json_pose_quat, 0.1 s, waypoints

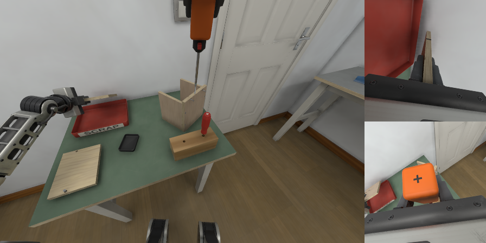R 449 -19 460, 76 -2 -65, -3 -100 0, 42. L 575 484 133, 86 12 -49, 47 18 86, 12. Base. Head 3 46. Camera 121 4 476, 70 3 -72, 5 -100 0
{"right": {"position": [0.449, -0.019, 0.460], "rotation": [0.005, 0.908, -0.016, 0.418], "gripper": 0.042}, "left": {"position": [0.575, 0.484, 0.133], "rotation": [0.351, 0.528, 0.684, 0.360], "gripper": 0.012}, "base": [0.000, 0.000, 0.000], "head": [0.049, 0.798]}

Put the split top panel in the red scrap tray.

{"right": {"position": [0.450, -0.019, 0.461], "gripper": 0.032}, "left": {"position": [0.575, 0.484, 0.103], "rotation": [0.355, 0.529, 0.682, 0.359], "gripper": 0.000}, "base": [0.000, 0.000, -0.001], "head": [0.041, 0.793]}
